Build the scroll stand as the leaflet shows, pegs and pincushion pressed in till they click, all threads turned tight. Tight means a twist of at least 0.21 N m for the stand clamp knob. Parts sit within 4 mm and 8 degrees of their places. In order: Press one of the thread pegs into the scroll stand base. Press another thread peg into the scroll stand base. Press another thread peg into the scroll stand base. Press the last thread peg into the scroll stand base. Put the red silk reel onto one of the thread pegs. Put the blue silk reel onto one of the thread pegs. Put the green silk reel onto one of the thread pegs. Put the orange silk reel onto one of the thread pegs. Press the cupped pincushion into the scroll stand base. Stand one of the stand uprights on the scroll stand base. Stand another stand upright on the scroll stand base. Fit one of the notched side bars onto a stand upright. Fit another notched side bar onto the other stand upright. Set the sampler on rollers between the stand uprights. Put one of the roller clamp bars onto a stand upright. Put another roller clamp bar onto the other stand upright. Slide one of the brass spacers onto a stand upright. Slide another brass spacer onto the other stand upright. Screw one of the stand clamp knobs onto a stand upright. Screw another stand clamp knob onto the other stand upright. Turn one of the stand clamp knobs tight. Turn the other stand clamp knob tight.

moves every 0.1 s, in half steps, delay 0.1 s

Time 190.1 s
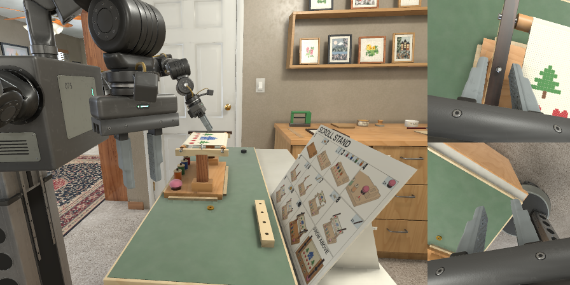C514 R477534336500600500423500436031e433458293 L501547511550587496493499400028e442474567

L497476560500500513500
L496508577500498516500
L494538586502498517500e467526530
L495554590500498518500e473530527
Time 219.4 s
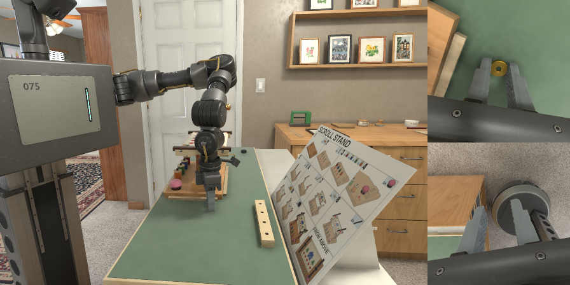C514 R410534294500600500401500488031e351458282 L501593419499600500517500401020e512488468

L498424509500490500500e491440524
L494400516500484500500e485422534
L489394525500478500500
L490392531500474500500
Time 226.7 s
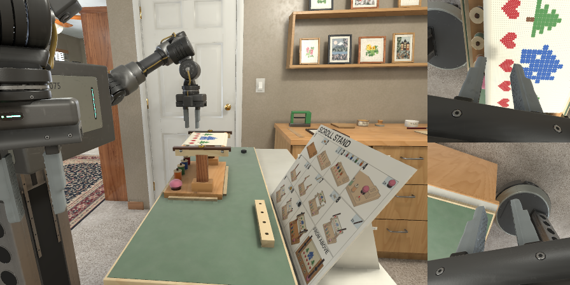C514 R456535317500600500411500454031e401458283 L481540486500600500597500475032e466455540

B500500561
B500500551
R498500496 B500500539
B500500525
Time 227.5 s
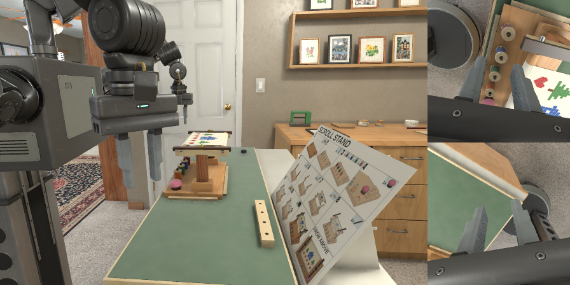C514 R477534336500600500423500437031e433458293 L468540507500600500600500495032e438455559

hold
hold
L503504521
L508510546
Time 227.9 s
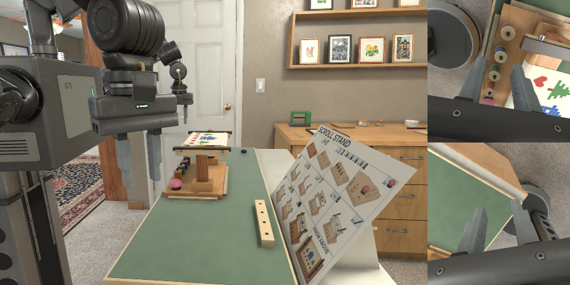C514 R477534336500600500423500437031e433458293 L468540507500600500600500495032e438455559

L514520574500502500500e467520540
L518530593e460520542
L519544602e463534545
L519554596500502500514e471546544
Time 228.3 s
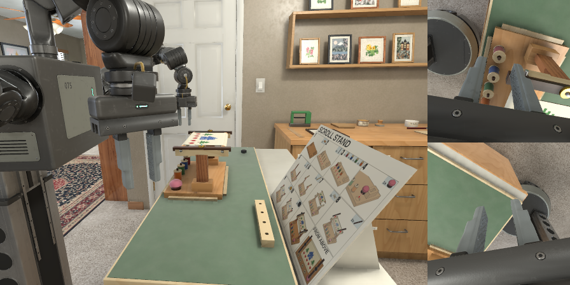C514 R477534336500600500423500437031e433458293 L472546525500600499600500494032e431461568

L517564592
L518570588501502498500
L516574587
L516576587
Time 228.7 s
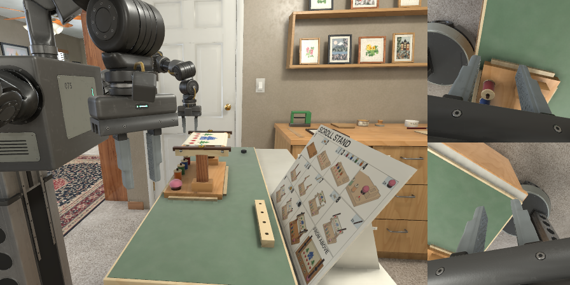C514 R477534336500600500423500437031e433458293 L475559542500600499600500493046e428470574

L516576587501502498500
L516576587e493560520
L518576585e495564519
L516570581e496558515
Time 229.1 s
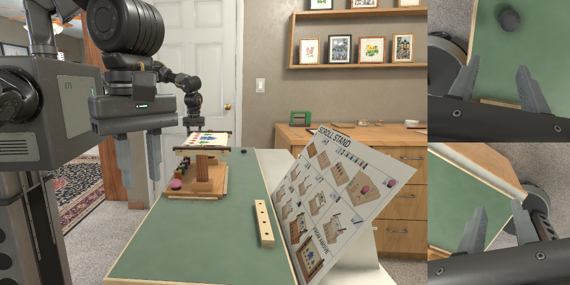C514 R477534336500600500423500437031e433458293 L479574560500600499600500492046e426481579

L510546553e499538507
hold
L502500501
hold
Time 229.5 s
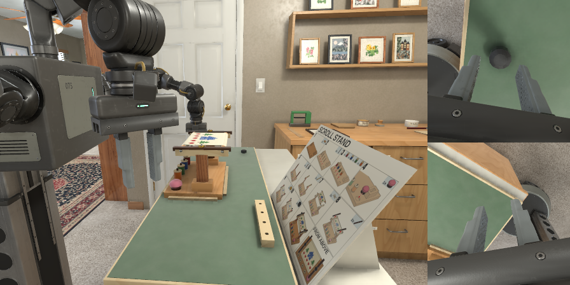C514 R477534336500600500423500437031e433458293 L480582569500600499600500492046e426489581

hold
L504514498
L505530497
L505542497e511530499
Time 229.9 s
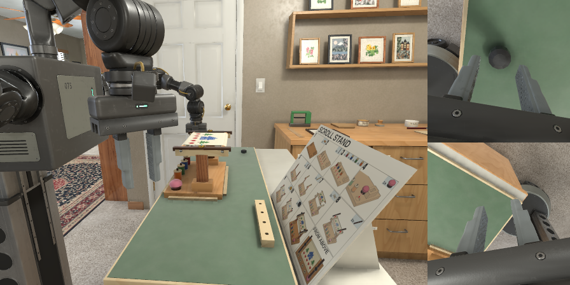C514 R477534336500600500423500437031e433458293 L481584568500600499600500492046e426490581

L501542498e507530501
L500534500e506522499
L500522500
hold
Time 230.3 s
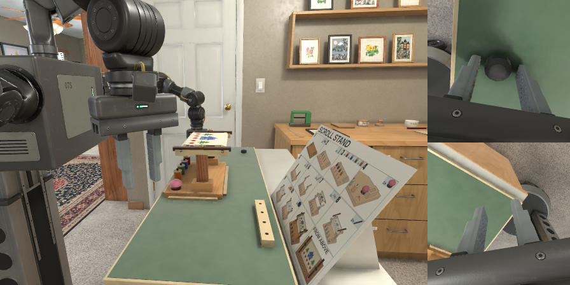C514 R477535336500600500423500437031e433458293 L481592568500600500600500492046e428495581

hold
hold
L500500500501502498460
L500500500500502500460
L499500502500500500460
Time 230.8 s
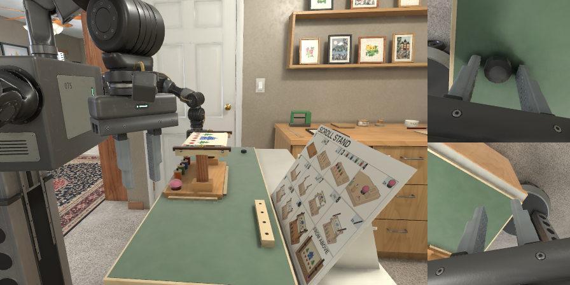C514 R477534336500600500423500437031e433458293 L481592568501600500600499491045e428496581

L499500502500500500468
L498500499
hold
hold
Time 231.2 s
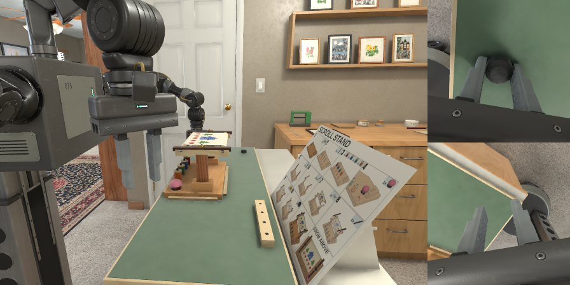C514 R477534336500600500423500437031e433458293 L481592568501600500600499491031e428496581

hold
L502466478
L505430457
L507412441
L507410433
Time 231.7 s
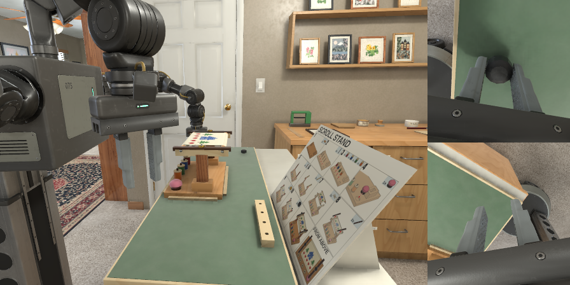C514 R477534336500600500423500437031e433458293 L482586564501600500600499491031e427493581

L509412430e524448478
L508412431e524432471
L508412431e524422465
L506412430e522422461
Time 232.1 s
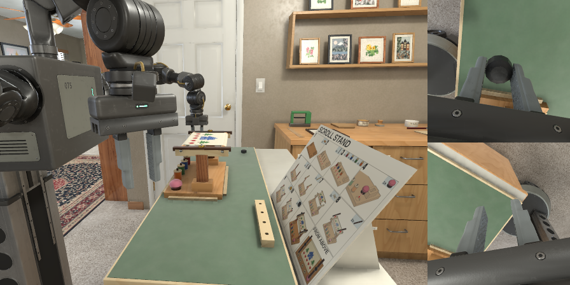C514 R477534336500600500423500437031e433458293 L483568550501600500600499491031e431482577

L508416428e523430460
L507426425e524430452
L510438420e528436448
L511448412
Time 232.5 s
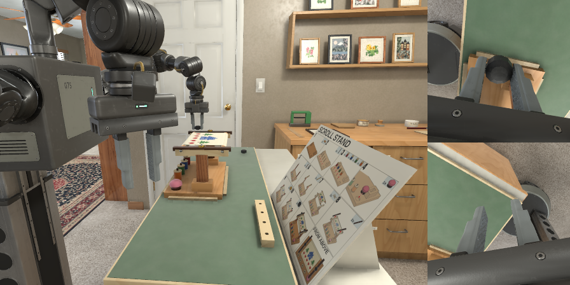C514 R477534336500600500423500437031e433458293 L485550535501600500600499491031e435467569

L513460404
L511472400
L512482395
L512488392e550476427
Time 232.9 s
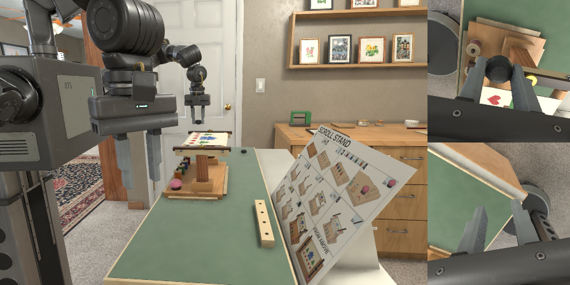C514 R477534336500600500423500437031e433458293 L487542516501600500600499491031e443458557

L513492391e548478420
L513492388e547482419
L511492390
L513490391
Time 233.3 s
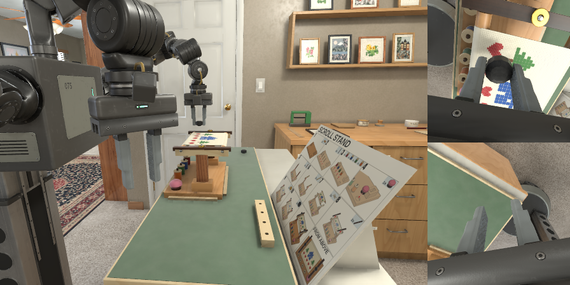C514 R477535336500600500423500437031e433458293 L489540493500600500600500491031e453454541

L512490392
L512490392
L512490392e525490404
L512492395
